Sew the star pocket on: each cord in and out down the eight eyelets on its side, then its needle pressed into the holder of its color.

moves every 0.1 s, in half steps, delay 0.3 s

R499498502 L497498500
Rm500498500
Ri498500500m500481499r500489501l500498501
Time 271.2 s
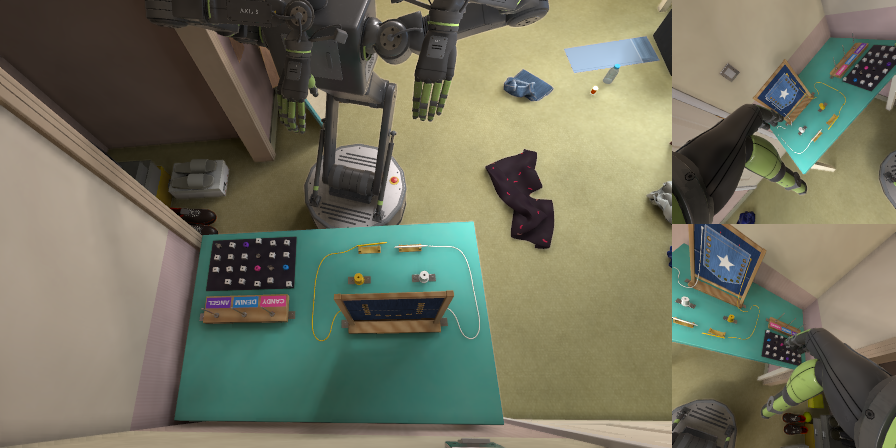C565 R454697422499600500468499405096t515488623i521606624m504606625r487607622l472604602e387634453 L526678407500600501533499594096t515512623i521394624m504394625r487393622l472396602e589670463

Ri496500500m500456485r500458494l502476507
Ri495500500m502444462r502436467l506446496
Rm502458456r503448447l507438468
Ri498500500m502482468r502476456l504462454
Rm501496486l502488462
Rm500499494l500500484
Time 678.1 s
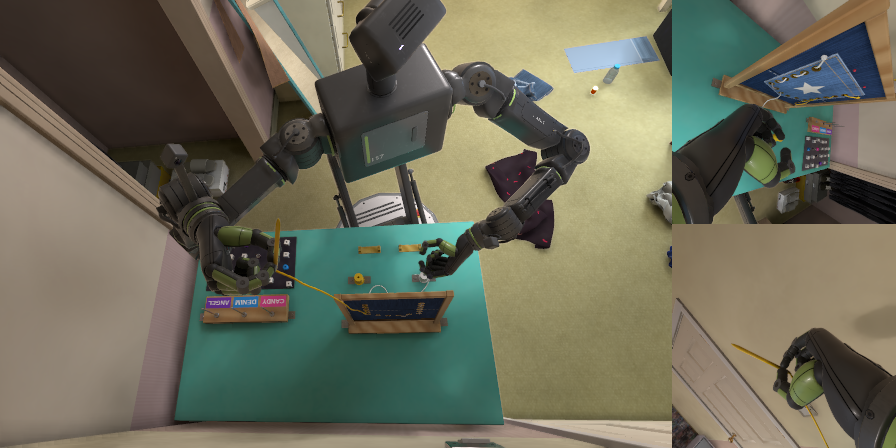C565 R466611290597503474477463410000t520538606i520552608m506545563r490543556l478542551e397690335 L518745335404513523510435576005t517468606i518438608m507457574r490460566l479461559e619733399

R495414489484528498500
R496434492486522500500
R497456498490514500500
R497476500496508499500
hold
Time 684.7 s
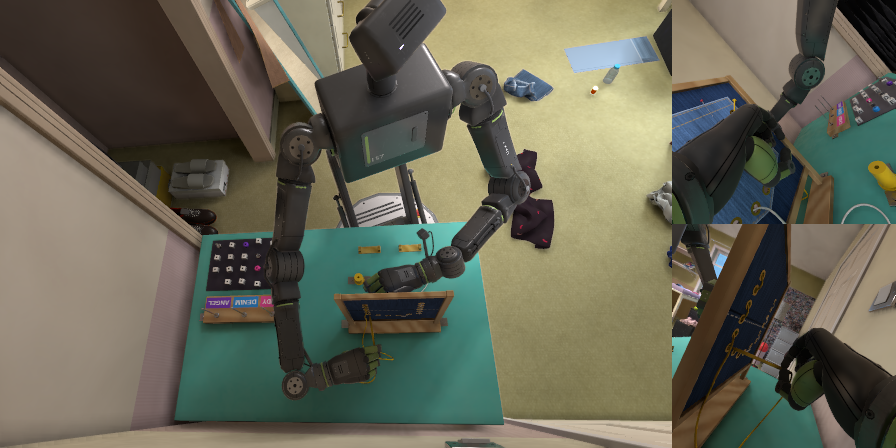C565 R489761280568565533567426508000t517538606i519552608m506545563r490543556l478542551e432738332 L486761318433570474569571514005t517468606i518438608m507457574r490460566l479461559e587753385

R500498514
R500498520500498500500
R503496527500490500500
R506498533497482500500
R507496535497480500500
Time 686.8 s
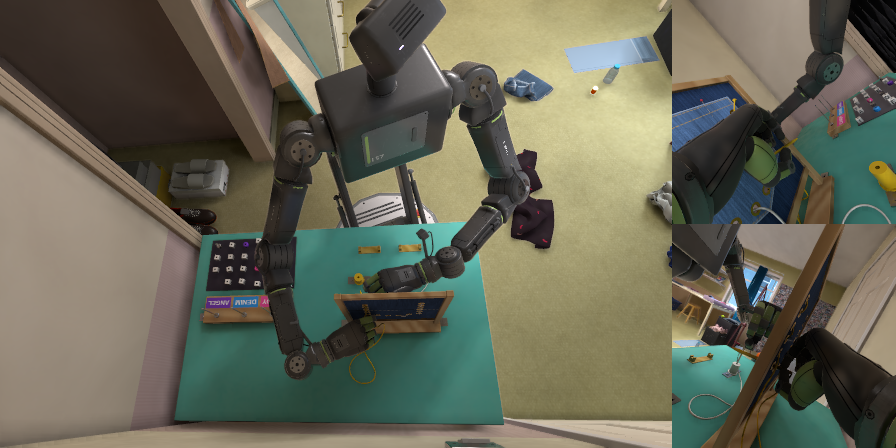C565 R487762298562567541566427520000t517538606i519552608m506545563r490543556l478542551e423745341 L485761317433569474568572514005t517468606i518438608m507457574r490460566l479461559e586754385

L486512495
L493506500
L499500502
L500498503498498499500
Lt500495500i501505500
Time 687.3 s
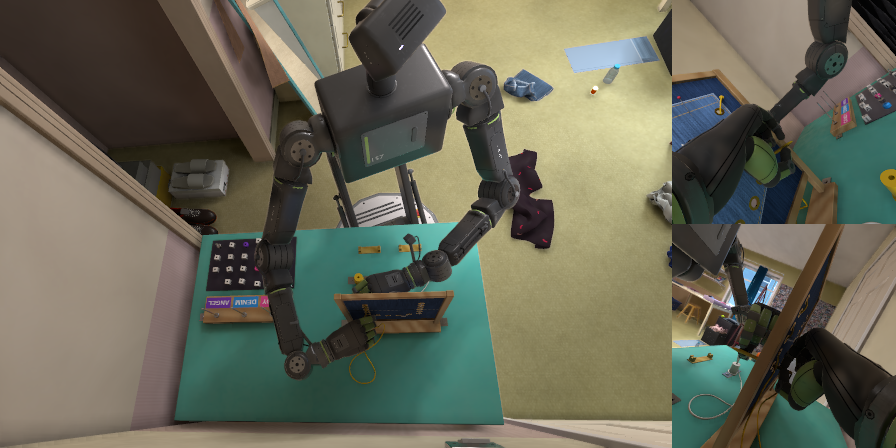C565 R487762298562567541566427520000t517538606i519552608m506545563r490543556l478542551e423745341 L478764315434569471568572515005t517468606i518438608m507457574r490460566l479461559e580755383

hold
Li501505500
Li500505500
Lt500499500i500505500
Lt500499500i500505500
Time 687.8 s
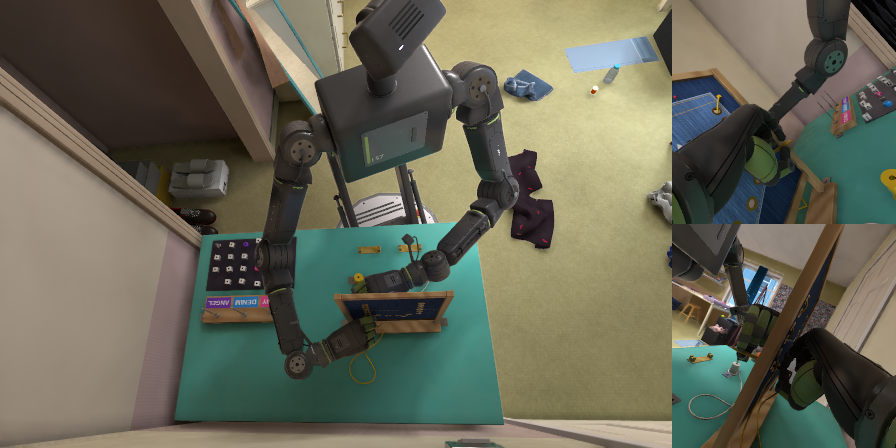C565 R487762298562567541566427520000t517538606i519552608m506545563r490543556l478542551e423745341 L478764315434569470568572515000t517465607i519442608m507457574r490460566l479461559e579755383

Lt500501499i500502499
Lt501497497i501504497m500500498r500500499l500499499
Lt501492495i502507494m500500497r500500497l501500497
Lt501491495i502508495m500500497
Lt501491495i501509495m500500497r500500497l501500497
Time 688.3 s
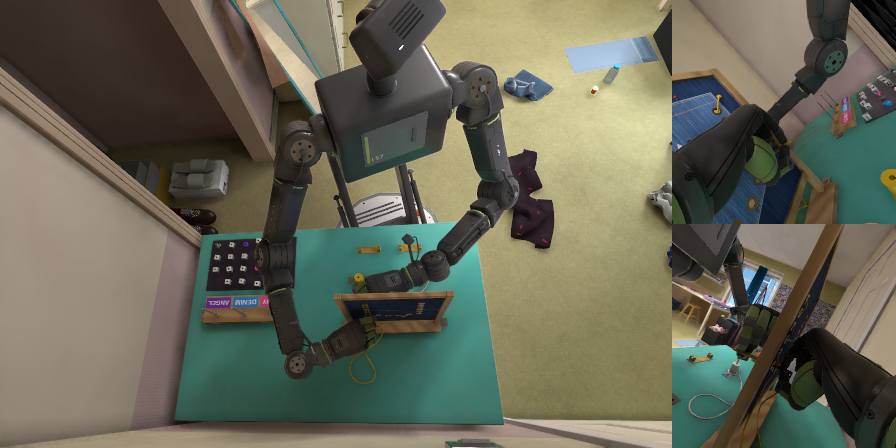C565 R487762298562567541566427520000t517538606i519552608m506545563r490543556l478542551e423745341 L478764315434569470568572515000t517464607i519447609m507457574r490460566l479461559e579755383

Rt501507497 Lt501491496m500500497r500500497l500500497
Lt500492496i498507496m500500497
Lm500500497r500500497l500500498
Lt501491495m500500497r500500497l500499498
Lt501492496i497505497m500500497r500499498
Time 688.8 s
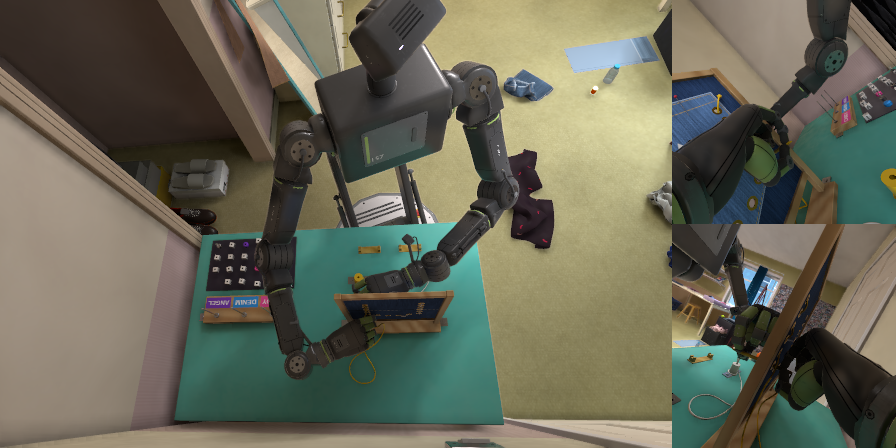C565 R487762298562567541566427520000t517537606i519552608m506545563r490543556l478542551e423745341 L478764314434569470568572516000t518463606i522449607m507457569r490460562l479461555e579755383

Lt501495498i496503498m500499498l500499499
Rt501506498i502492494 Lt501496498i496502498m500499501r499498501l500499501
Rt500502499i500497498
Rt500499500i500501500
Rt500496500i500503500 Lt501495497i500504498m500500501r500500501l500500501
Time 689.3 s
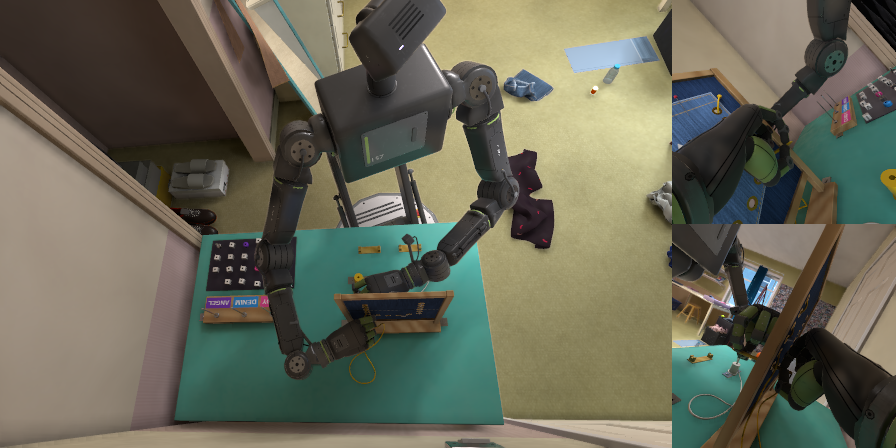C565 R487762298562567541566427520000t517537606i519552608m506545563r490543556l478542551e423745341 L478764315434569470568572516000t518463606i521449607m507456565r491459558l479460553e579755383

Rt500494501i499505500 Lt502494497
R502498504t500494501i499509500m500500502r500498503l501498503 Li501505498
Rt500498500i499507500m500500506r500499503l501497504 Lt502492496i501506497m500500499r500500499l501500499
Rt501500500m500498508r500498506l500499504
Ri500501500m500499508r500499504l501498503 Lt502491496i502507496r500499498
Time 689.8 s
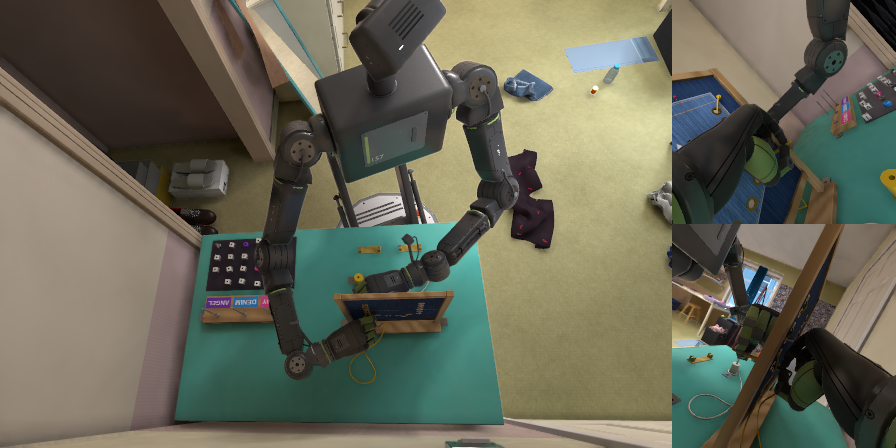C565 R487762298562567541566427520001t517534606i519555608m506545563r490543556l478542551e423745341 L478764315434569470568572515000t518463606i519448608m507456567r490458560l478459554e579755383

Rm500500502l501498503 Lt502491495i502508495m500500499l500500499
R500496500m500500502r500500502l501499503
R492488494m500500502r500500502 Lt501490494i499510493m500500498r500499498l500499499
R484478488m500500502r500500502 L501498506
R479470475m500501502r500500502l500500502 L495498521e507500505
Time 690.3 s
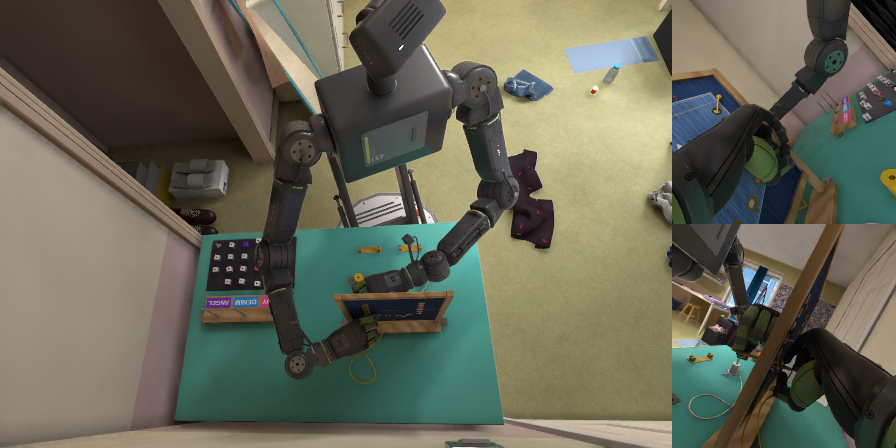C565 R487762298562567541566427520006t518532607i518562608m506543571r490541562l479538557e423745341 L478764314434569470568572515000t520462606i524448608m507456566r490458558l479459553e579755383

R481468464502502501500r500500502 L491498540e513502512
R485474462505510506500 L488498555i502509494m500499499l500500499e517504517
R489486467511518513500 L490492559503500502500e519504518
R490496476517530517500 L509468543514498508500
R493504483521538522500 L528440523523496512500
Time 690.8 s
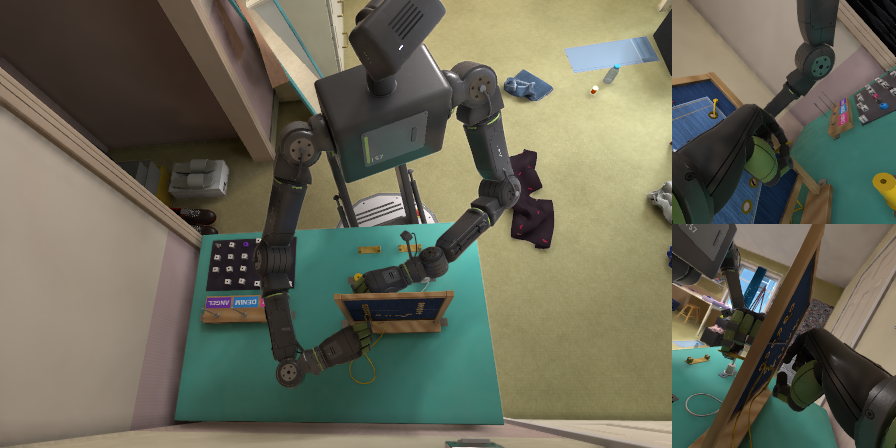C565 R482756292562567541566427519006t518532607i518562608m506544574r490541565l479539559e423740337 L477764319434569470568572515000t518463606i519448608m507456564r490457557l478458552e581755385

R494510488524540525500 L541418507531494515500
R495510487524542525500 L549408500539492518500
R495510487523542526500 L554404497540492519500
R495508489525542527500 L555404495539494521500
R494508491526544526500 L555406492539494521500
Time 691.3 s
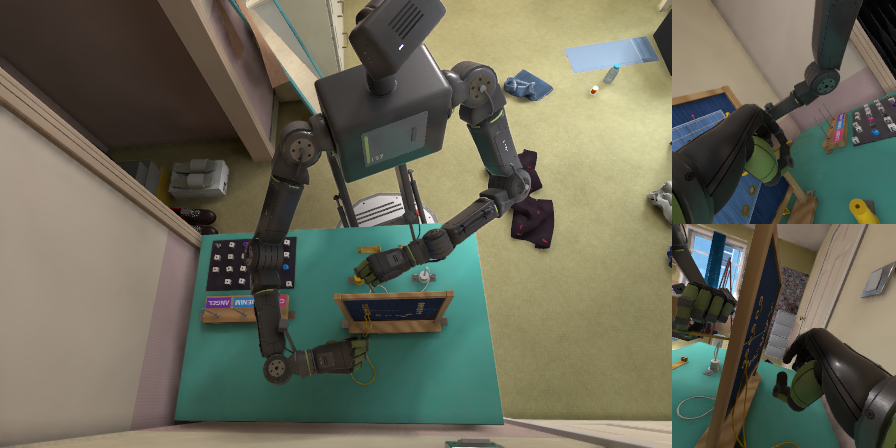C565 R480757285561571535579442482006t518532607i518562608m506544574r490541566l479539560e414740342 L482751328429567481560573532000t518462606i519448608m507455563r490457556l478458551e591753387

R494508491524544525500e456476520 L555408488540492519500
R496510492524542525500 L556408486540492519500
R495508494526542526500 L559410483539492521500
R496508495526542526500 L558412480539494521500
R496506495524542525500 L558414477539494521500
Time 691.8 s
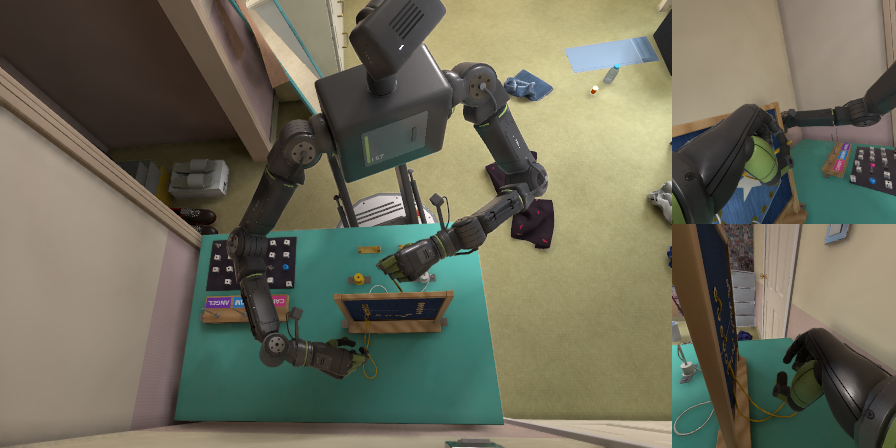C565 R478760281556577530576467443006t518532607i518562608m506544574r490541566l479539560e404737348 L495728326419559498546566560000t518462606i519448608m507455563r490457556l478458551e598747385

R496508495524542525500 L560414474540492519500
R497508498526542526500 L561416470542492520500
R497508500526542526500 L560420467544492521500
R498508499523538523500 L561424463544492521500
R498504499516530519500 L562432458545492523500
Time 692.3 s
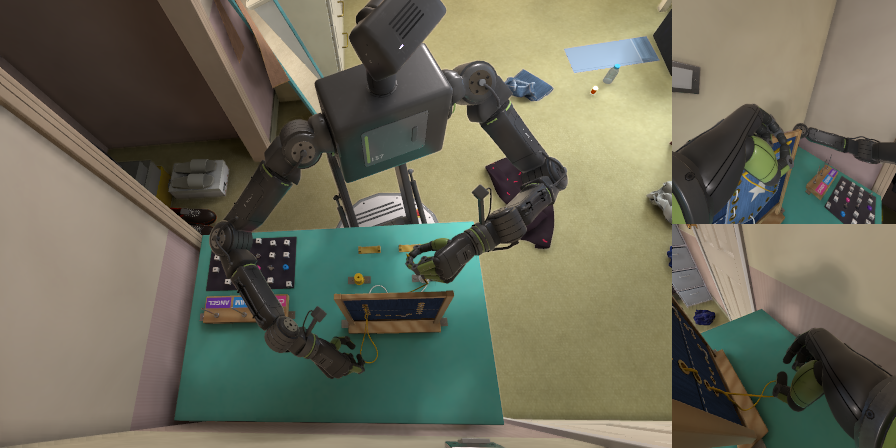C565 R477763279548583528551500414006t518532607i518562608m506544574r490541566l479539560e397728348 L510704320410541511531545584000t518462606i519448608m507455563r490457556l478458551e605736381

R499502502511522513500 L557444455547492524500
R500500503507512507500 L541474456544492521500
R500498503 L525502461536492518500
L506524475525494513500
L495530487513496507500
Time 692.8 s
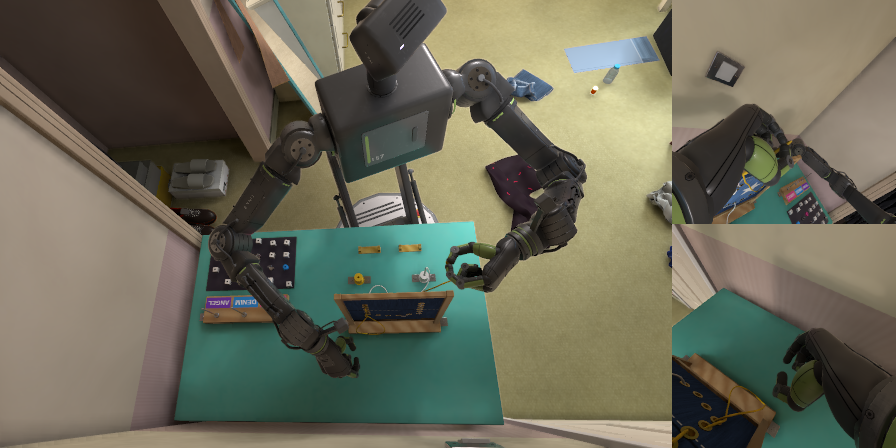C565 R475766278541586530519524405006t518532607i518562608m506544574r490541566l479539560e399726344 L526684308403515517518510598000t518462606i519448608m507455563r490457556l478458551e609725377

L495520497
L499506502502500501500
hold
hold
hold
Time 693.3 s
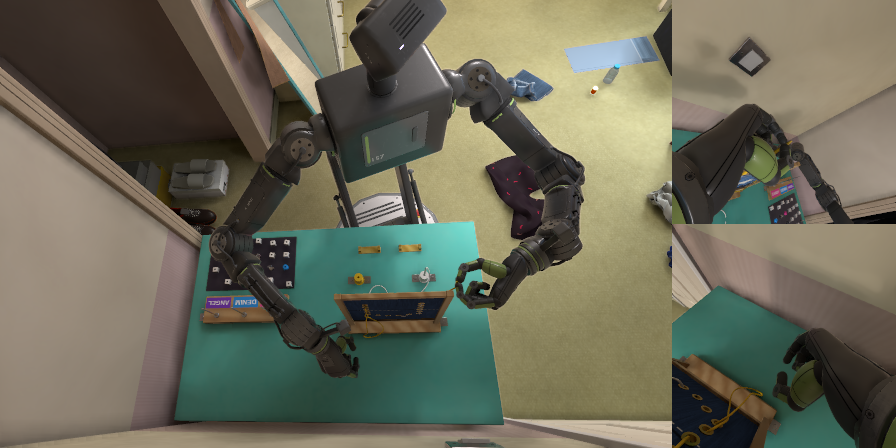C565 R475766278541586530518525405006t518532607i518562608m506544574r490541566l479539560e399726344 L528688301401502514514491599000t519462606i519448608m507455563r490457556l478458551e608727376

hold
Lt501490495r500500499
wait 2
L501500506492500504500
L499502509486502510500
L497504510480502515500
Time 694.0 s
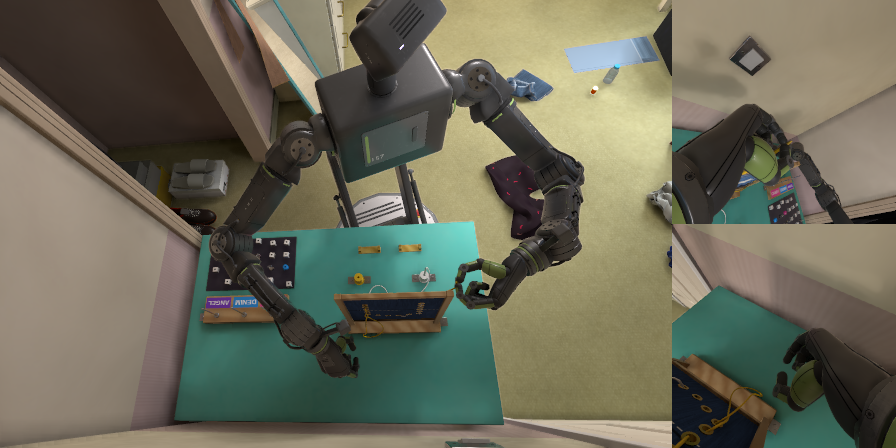C565 R475766278541586530518525405006t518532607i518562608m506544574r490541566l479539560e399726344 L528688301401502514514491599000t518462606i519448608m507455563r490457556l478458551e608727376

L497504510477502515500
L499504509481502513500
L498502506485500511500
L499510504490500507500
L502518504
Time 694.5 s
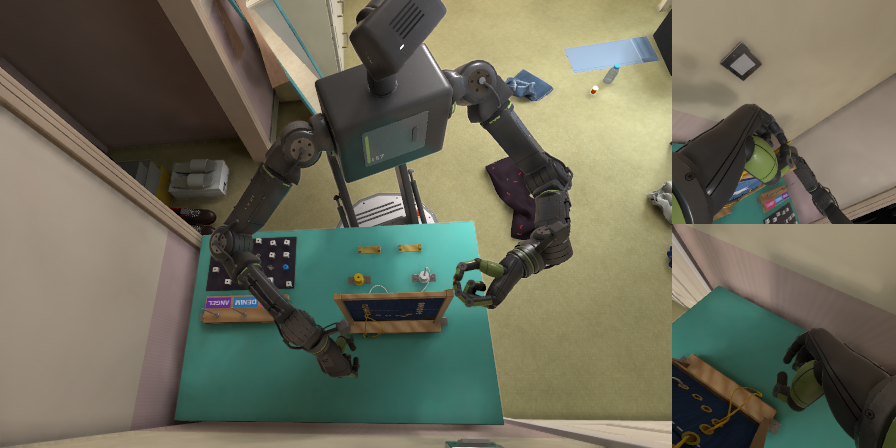C565 R475766278541586530518525405006t518532607i518562608m506544574r490541566l479539560e399726344 L528689302401495516515506599000t518462606i519448608m507455563r490457556l478458551e603735378

L503528502501500498500
L503536502
L503552500503500495500i502510493e501514516
L505560496503500495500
L506564495503500495500
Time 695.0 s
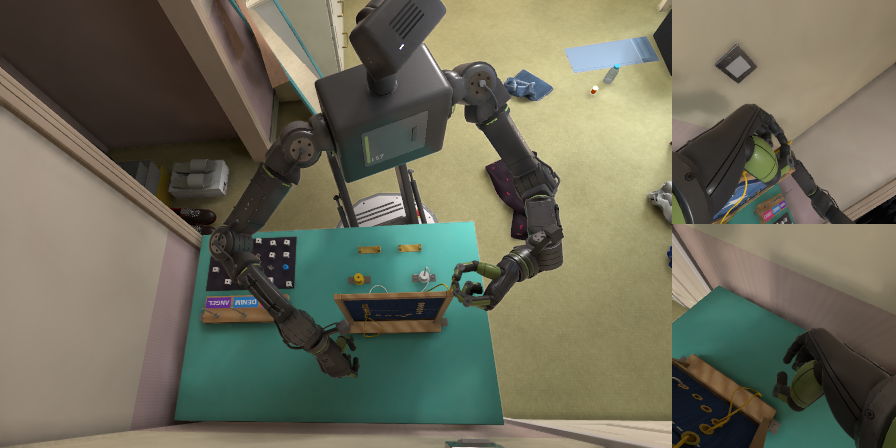C565 R475766279541586530518525405006t518532607i518562608m506544574r490541566l479539560e399726344 L527693303402491516515514598000t521462606i519448608m507455563r490457556l478458551e599742381

L505564496503500495500
L504558501503500495500
L503548502t497491495
L502532501502500497500
hold
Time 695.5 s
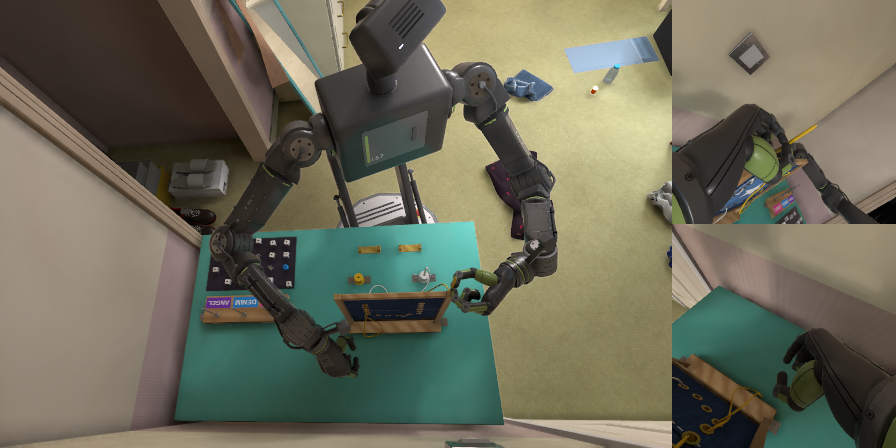C565 R475766278541586530518525405006t518532607i518562608m506544574r490541566l479539560e399726344 L528705302401494516515512598000t522462607i520448608m507455563r490457556l478458551e598745384

hold
hold
hold
hold
L503492507501496498500
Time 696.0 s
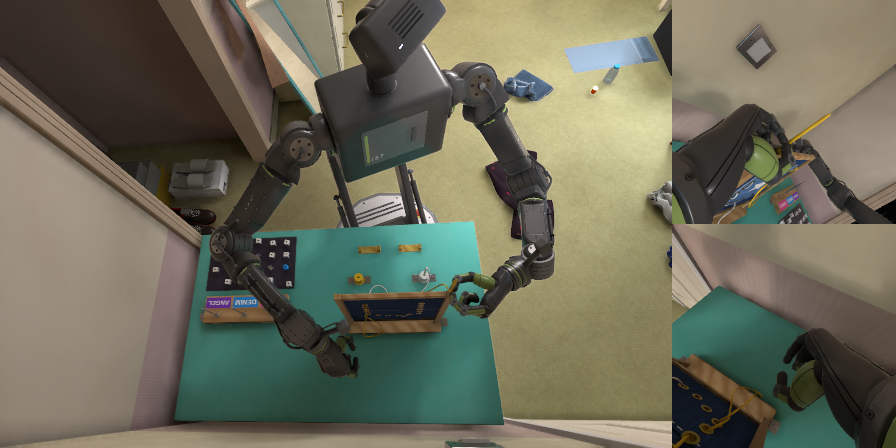C565 R475766279541586530518525405006t518532607i518562608m506544574r490541566l479539560e399726344 L528710302401495516515511598000t522462607i520448608m507455563r490457556l478458551e597747385

L502468511500492500500t496491495
L503434517499488502500
L500410520498484503500
L498398523496482502500
L494394525496482502500
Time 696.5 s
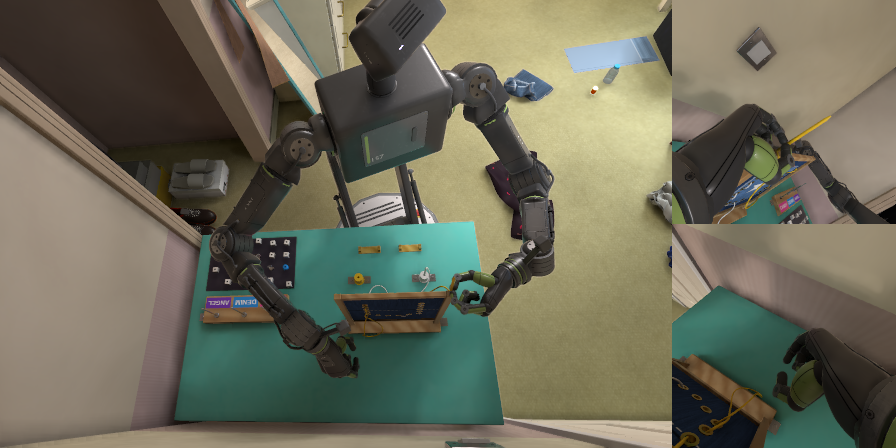C565 R475766278541586530518525405006t518532607i518562608m506544574r490541566l479539560e399726344 L528707302401495513512511599000t520462607i520448608m507455563r490457556l478458551e599746386

L493392524498482503500
L491394526499484504500
L489394526498484503500
L486394527498482503500
L483394527499482504500
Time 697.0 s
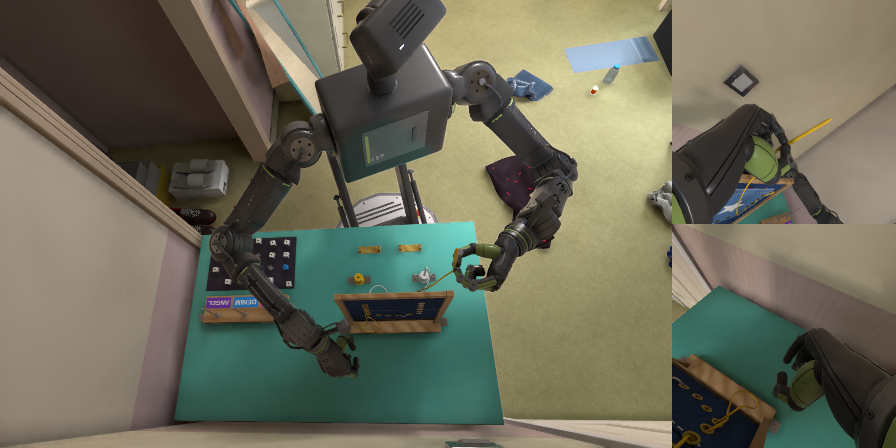C565 R475766279541586530518525405006t518532607i518562608m506544574r490541566l479539560e399726344 L527681307400494497496514599000t519462607i520448608m507455563r490457556l478458551e610732383

L482394529499482504500
L482396529498484503500
L479398529498484503500
L478398531498484503500
L474398533498484503500
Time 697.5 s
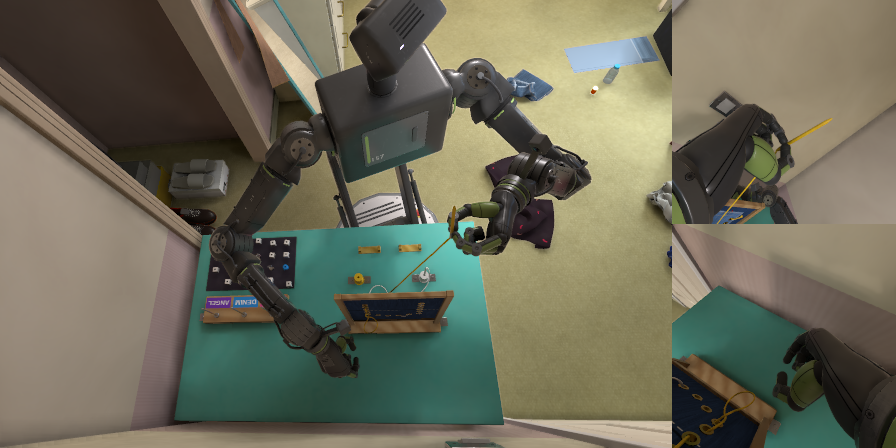C565 R475766278541586530518525405006t518532607i518562608m506544574r490541566l479539560e399726344 L523652313402491482481516597000t519462607i520448608m507455563r490457556l478458551e607719371

L474398533498484503500
L471398533498486503500
L471400533498486503500e463390483
L470402535498484503500e478378504
L471408533498486503500e489376522
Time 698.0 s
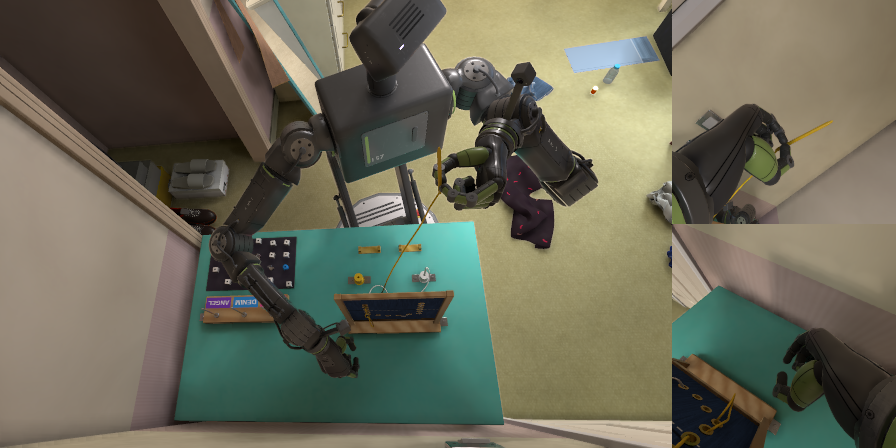C565 R475766278541586530518525405006t518532607i518562608m506544574r490541566l479539560e399726344 L515622321407488466465517592000t519462607i520448608m507455563r490457556l478458551e595690356

L474416530496488502500e488388531
L481434523497490500500e491414530
L487456518499494502500e496442527
L496478509e500470517
L501492506e501492506
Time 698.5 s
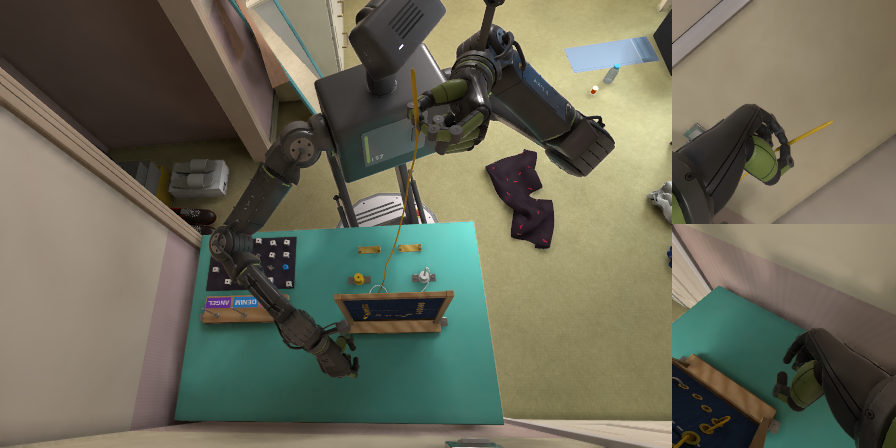C565 R475766279541586530518525405006t518532607i518562608m506544574r490541566l479539560e399726344 L507597328412485455453519586000t519462607i520448608m507455563r490457556l478458551e591660361

hold
hold
hold
hold
hold
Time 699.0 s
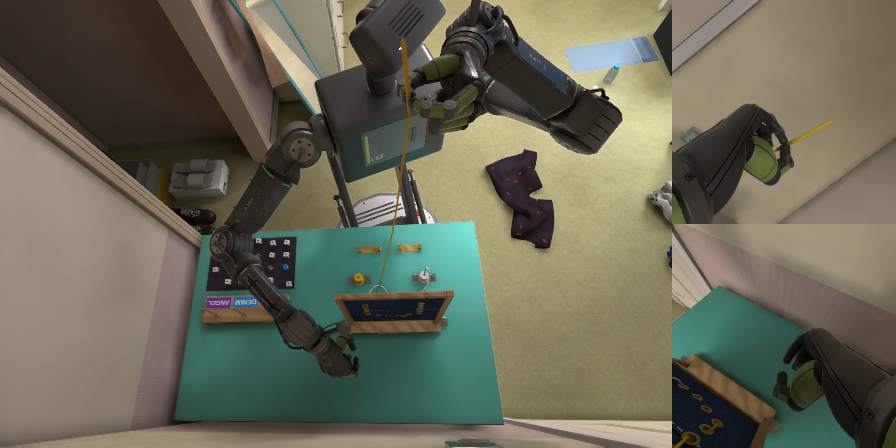C565 R475766278541586530518525405006t518532607i518562608m506544574r490541566l479539560e399726344 L506593329413485453451518585000t519462607i520448608m507455563r490457556l478458551e591656363

L503500507
hold
hold
hold
hold
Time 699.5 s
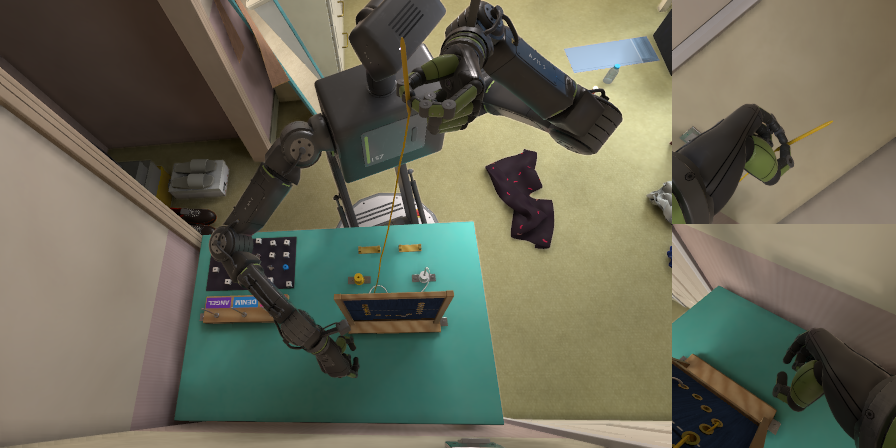C565 R475766278541586530518525405006t518532607i518562608m506544574r490541566l479539560e399726344 L506593329413485453451518585000t519462607i520448608m507455563r490457556l478458551e591656363

hold
hold
R505496503508506496500 L498516503509506501500
R509494504517514493500 L494536501517514504500
R514492505523520492500 L493548500523518506500
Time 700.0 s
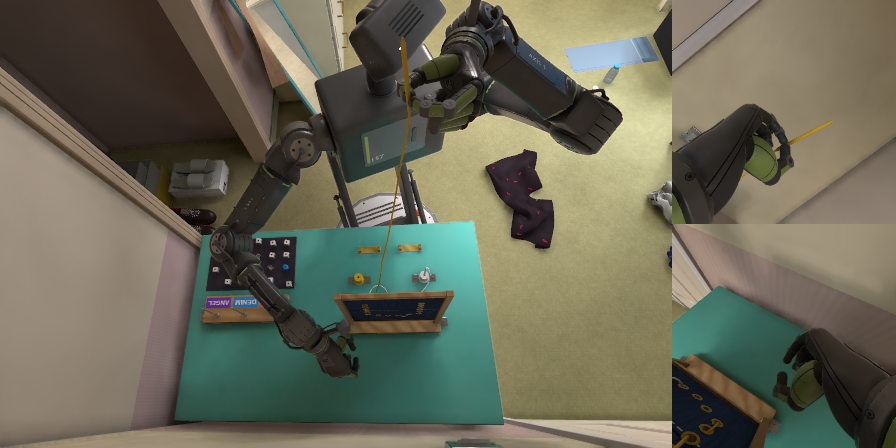C565 R475766278541586530518525405006t518532607i518562608m506544574r490541566l479539560e399726344 L506594329413485453451518585000t519462607i520448608m507455563r490457556l478458551e591656363

R515492503526522491500 L493554500526520509500
R515490506529522491500 L492558501527522510500
R514490508529524491500 L489560502527522507500
R513492509527524490500 L489562502527522507500e508544489
R512492511527524490500 L489564502529520508500
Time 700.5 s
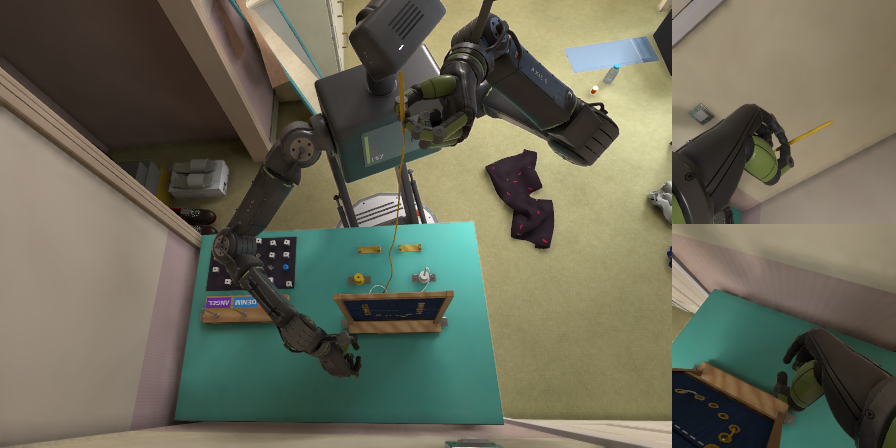C565 R478765279550578538507540408006t518532607i518562608m506544574r490541566l479539560e402727342 L504604329408487462462502592000t519462607i520448608m507455563r490457556l478458551e592663360

R513492512527522490500 L492564501529520508500
R515492513527522490500 L490566500529520508500
R515492513529522491500 L490570500529520508500
R514492515529524491500 L490572500529520508500
R513492517526524491500 L490574500529520508500
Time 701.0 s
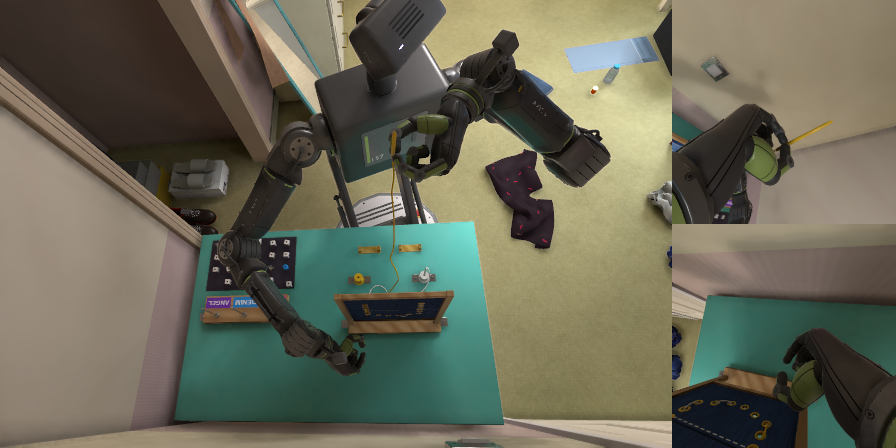C565 R482762282568560543492564424006t518532607i518562608m506544574r490541566l479539560e405729340 L500623329403488479483471594000t519462607i520448608m507455563r490457556l478458551e593679356

R513492519526522491500 L489576502529520508500
R513490519527522490500 L487580501529518508500
R515492520527522490500 L487584501529518508500
R515492520527522490500 L487590501530518509500e504580515
R515492520527522490500 L487592501530516509500e505580521
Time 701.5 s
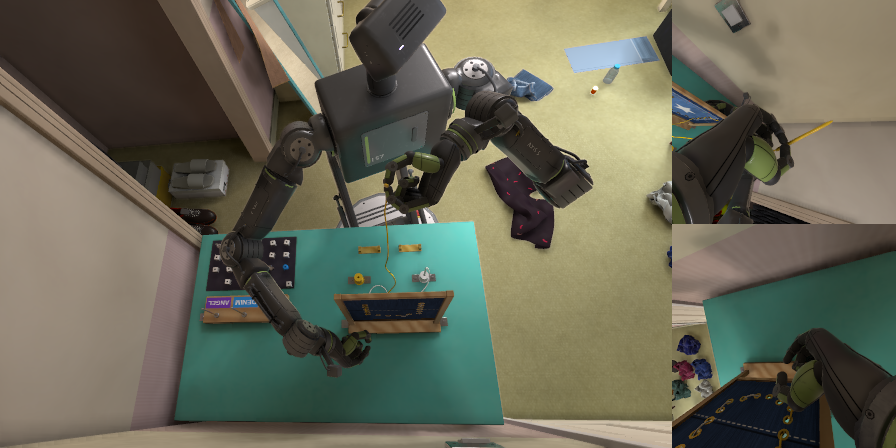C565 R486760285580544541485581444006t518532607i518562608m506544574r490541566l479539560e405730341 L497642329402484492502448585000t519462607i520448608m507455563r490457556l478458551e592694355

R512492521523520492500 L489596502530514509500e497584525
R510492517518516496500 L489600502529514508500
R505496511510508497500 L487604501530512506500
L489604502530510506500
L489604502528508505500
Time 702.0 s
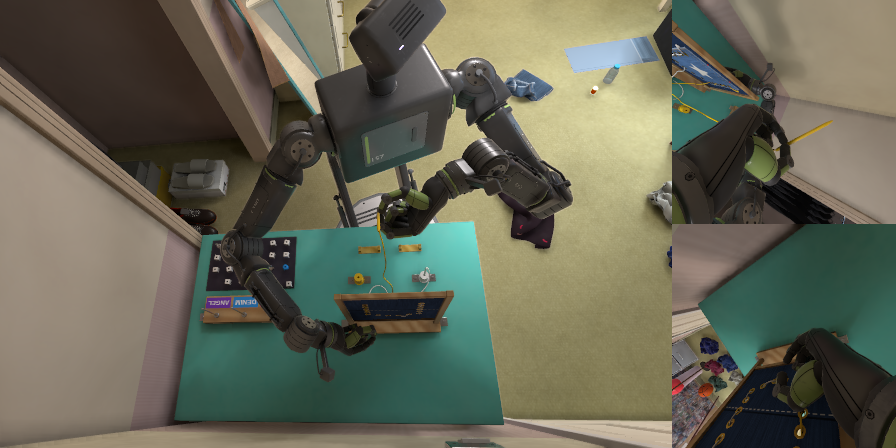C565 R490758290591526532484594469006t518532607i518562608m506544574r490541566l479539560e404732344 L493666329403476502520427565000t519462607i520448608m507455563r490457556l478458551e592717359

L490602500525508506500
L490602503524506505500
L492602504524502505500
L492602504523500502500
L493602503522498501500
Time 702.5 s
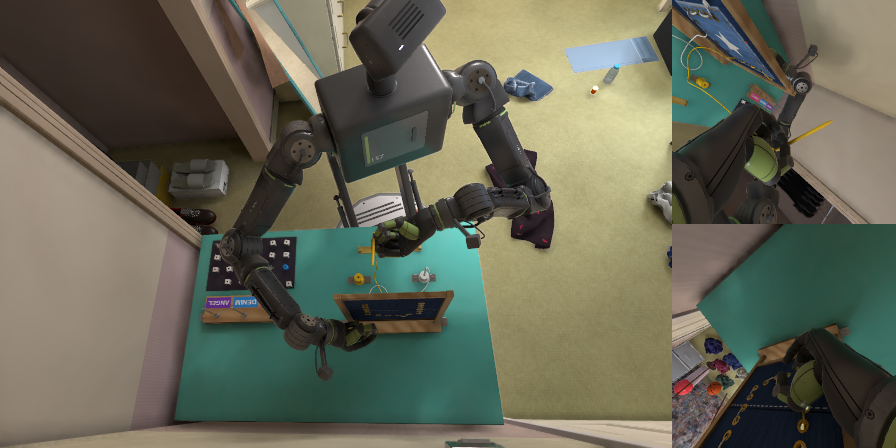C565 R490758290593524529484595474006t518532607i518562608m506544574r490541566l479539560e404732344 L490695329405469503530414541000t519462607i520448608m507455563r490457556l478458551e591738370

L493602503519496501500
L495602504517496500500
L495602504517494497500t500489494i502511493
L495602504515490496500
L497600505515488496500
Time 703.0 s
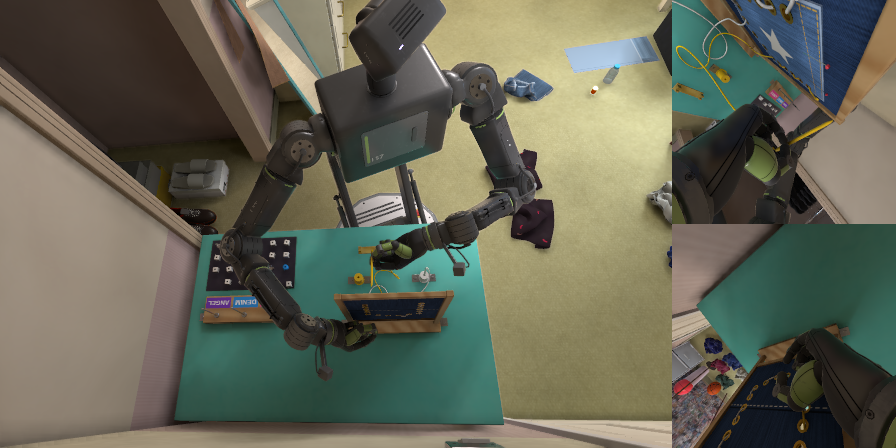C565 R490758290593524530484595474006t518532607i518562608m506544574r490541566l479539560e404732344 L487723329406466496533408522000t519462607i520448608m507455563r490457556l478458551e589751384

L497600505513488495500
L497594505510486493500
L498582503509486494500
L499562504506490495500
L500542503503494495500
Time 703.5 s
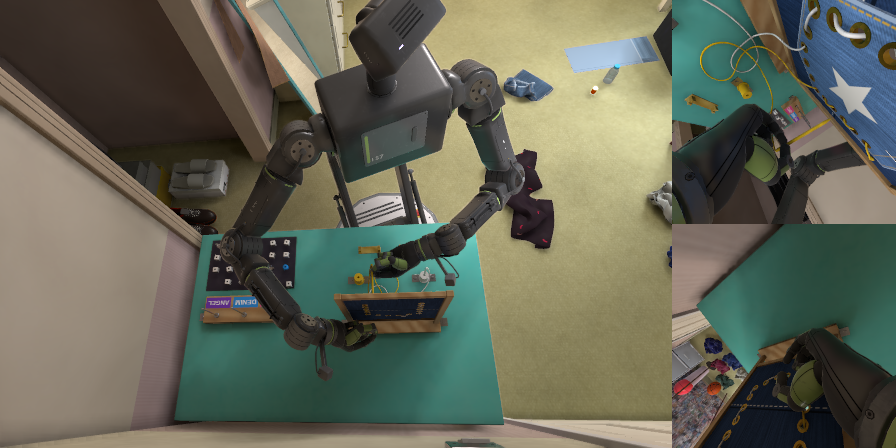C565 R490758291593524530484595474006t518532607i518562608m506544574r490541566l479539560e404732344 L486752329406470483528405511000t519462607i519448609m507455563r490457556l478458551e587759397

L500520503501496498500
hold
hold
hold
hold
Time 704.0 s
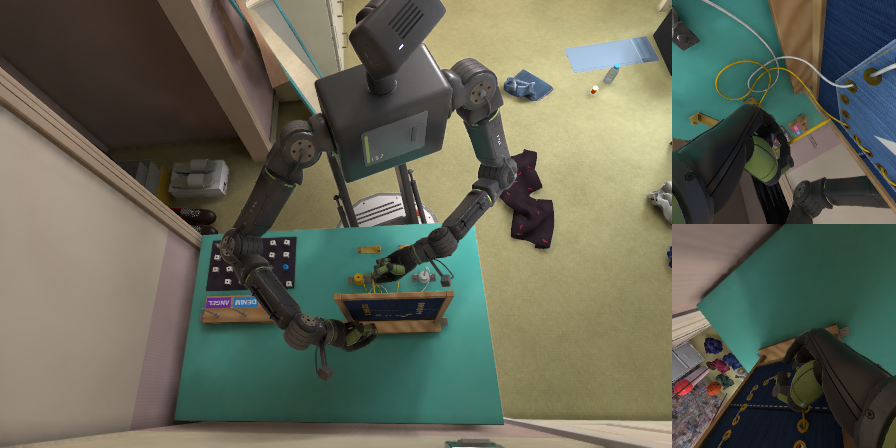C565 R490758290593524530484595474006t518532607i518562608m506544574r490541566l479539560e404732344 L485767330407475474524403509000t519462607i519448609m507455563r490457556l478458551e584763403

hold
L502498501
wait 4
L502498501
L501498498
hold
hold
hold
L501494491496496499500
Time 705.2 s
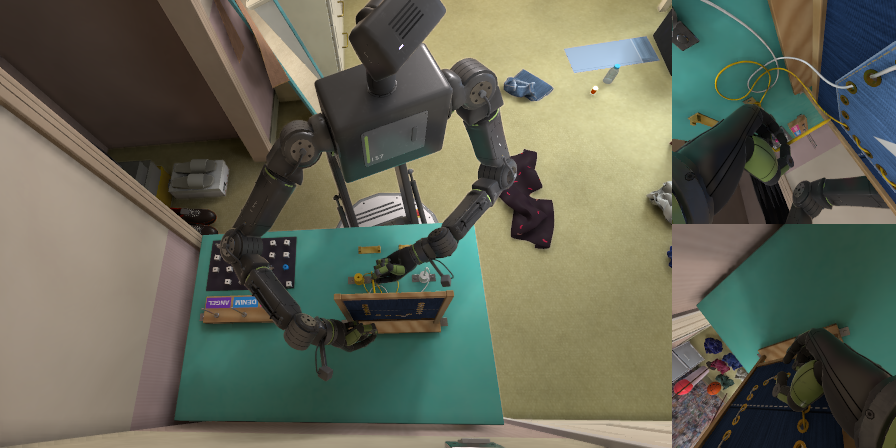C565 R490758291593524530484595474006t518532607i518562608m506544574r490541566l479539560e404732344 L485767329407475474524403509000t519462607i519448609m507455563r490457556l478458551e584763403

L501494481491494499500
L502494480
L504496481497498500500
L503496482
L500498483498496499500
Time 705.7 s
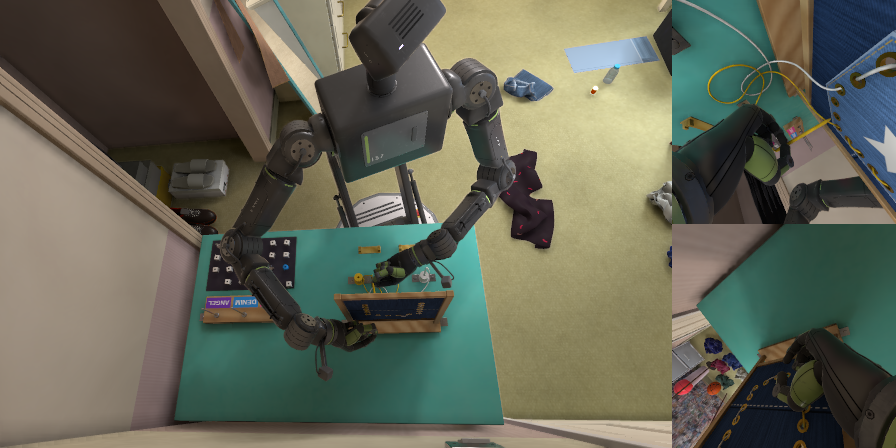C565 R490758291593524530484595474006t518532607i518562608m506544574r490541566l479539560e404732344 L485767326407474473523404513000t519462607i519448609m507455563r490457556l478458551e583763402

L495500479494484498500
L490504476490472500500
L489504475487468501500
L493502473488468499500
L501498471493476500500e461512514
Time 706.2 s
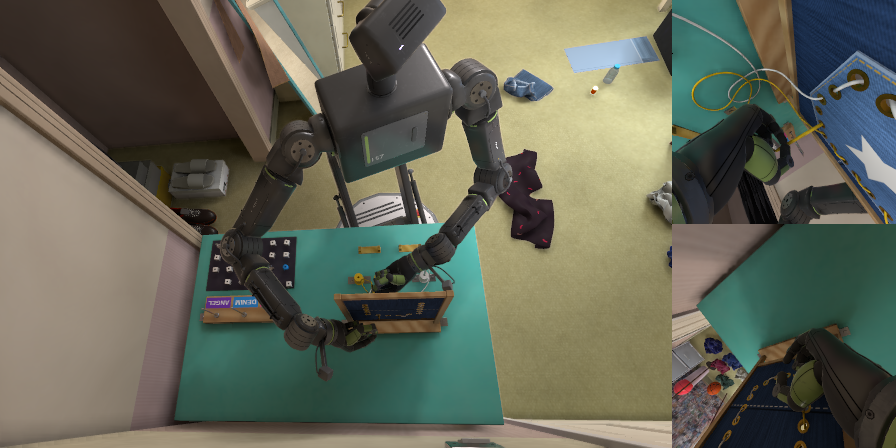C565 R491758290593524530484595474006t518532607i518562608m506544574r490541566l479539560e404732344 L485767319410474466521404518000t519462607i519448609m507455563r490457556l478458551e580763400

L508496471494486501500
L514494470497492500500
L514492473
L509492484
hold
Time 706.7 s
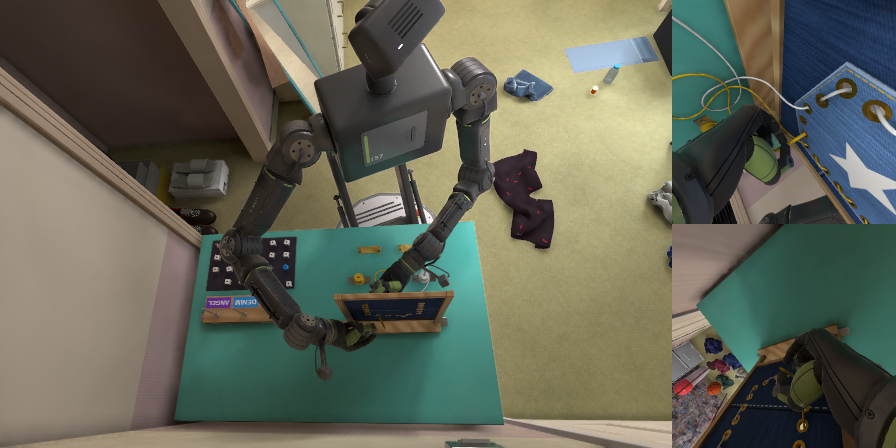C565 R490758290593524530484595474006t518532607i518562608m506544574r490541566l479539560e404732344 L484767311419470450517406530000t519462607i519448609m507455563r490457556l478458551e570767405

hold
hold
hold
hold
hold
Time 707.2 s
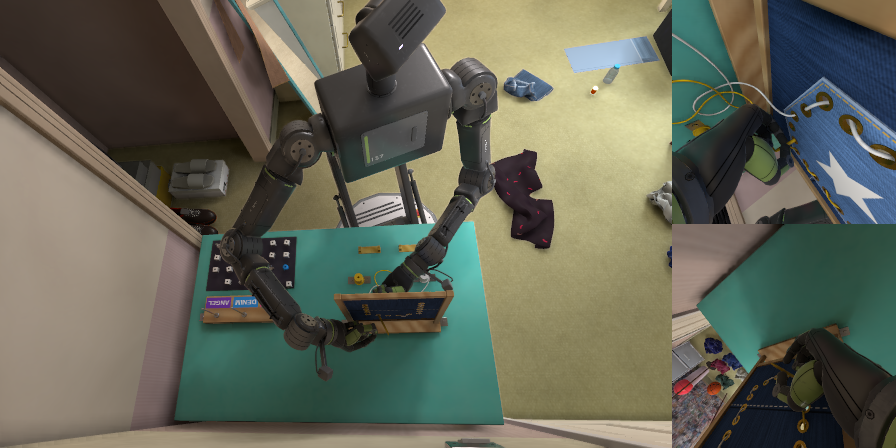C565 R490758291593524530484595474006t518532607i518562608m506544574r490541566l479539560e404732344 L486766307419470449516406530000t519462607i519448609m507455563r490457556l478458551e570766402

hold
hold
hold
hold
hold
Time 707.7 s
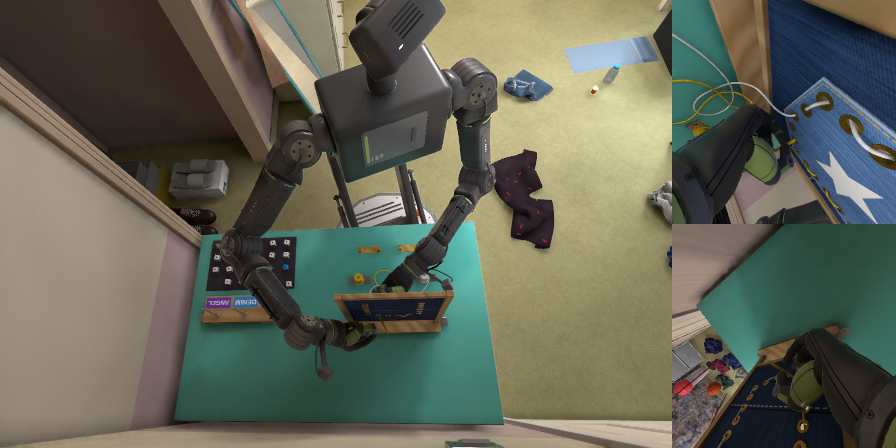C565 R490758290593524530484595474006t518532607i518562608m506544574r490541566l479539560e404732344 L486766307419470449516406530000t519462607i519448609m507455563r490457556l478458551e570766402

hold
hold
hold
hold
hold
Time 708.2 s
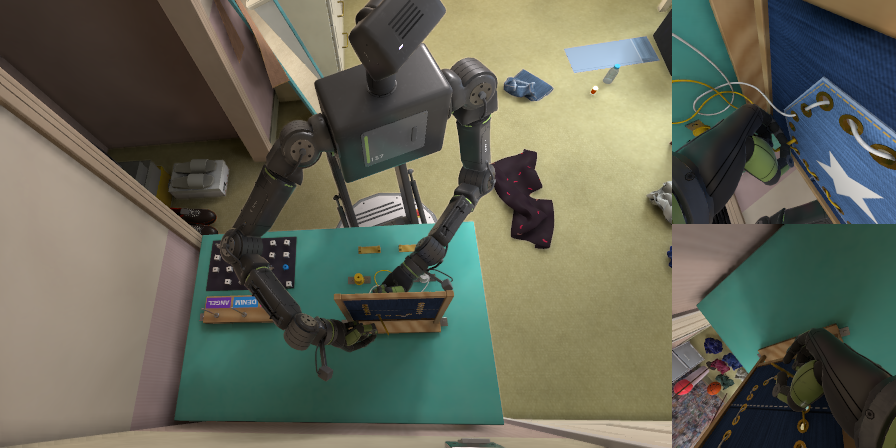C565 R490758290593524530484595474006t518532607i518562608m506544574r490541566l479539560e404732344 L486766307419470449516406530000t519462607i519448609m507455563r490457556l478458551e570766402

hold
hold
R510510507502500501500
R518520513
R522522513
